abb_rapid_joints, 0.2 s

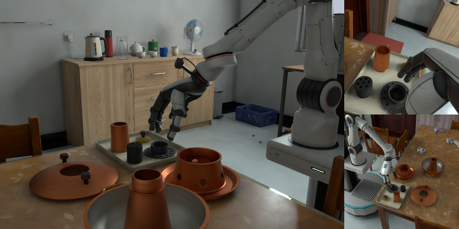R joints 8 5 121 -67 54 114, 576 -197 849, 33 -1 -94, -8 -100 -1, 77, tips 22 18 177, 33 116 178, 8 116 178, -14 57 94, -30 55 84. Torso joints 357. Base. Camera 1149 654 1181, -56 -79 -26, -82 58 1
MoveAbsJ [7.9,4.8,120.8,-66.8,54.4,113.9], vmax, fine, tool0;
g_MoveTo 77.1;
Set_thumb [21.5,17.5,176.8];
Set_index [33.4,116.2,178.3];
Set_middle [8.5,115.8,178.1];
Set_ring [-14.1,56.8,93.6];
Set_little [-30.3,55.5,84.5];
Set_torso [357.4];
Set_base [0.0,0.0,0.0];

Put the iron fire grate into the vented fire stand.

MoveAbsJ [9.2,6.8,120.3,-68.5,54.7,115.8], vmax, fine, tool0;
g_MoveTo 74.7;
Set_thumb [21.5,20.5,176.8];
Set_index [33.4,114.2,178.3];
Set_middle [8.5,112.8,178.1];
Set_ring [-14.1,57.8,93.6];
Set_little [-29.7,55.6,84.3];
Set_base [0.1,-0.1,0.0];
